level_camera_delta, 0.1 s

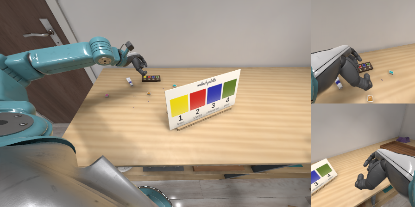R 549 152 84, -54 68 50, 68 0 73, 18, tips 16 24 107, 17 70 108, 6 44 74. L -43 285 474, 67 74 2, 3 0 -100, 31, tips 16 -15 108, 16 -79 109, 6 -43 75. Base. Head 34 49. Camera 1198, 0 75 66, 100 0 0

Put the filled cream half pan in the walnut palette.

done
